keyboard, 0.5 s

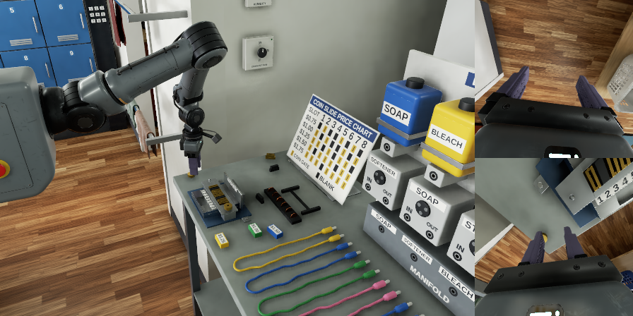R -157 720 1149, 0 100 0, -10 0 -99, 41. L -870 753 1264, 0 100 0, -93 0 -37, 94. Base. Camera 786, 0 51 86, 100 1 0

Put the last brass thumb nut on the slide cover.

R> a22 f19 w35 q9
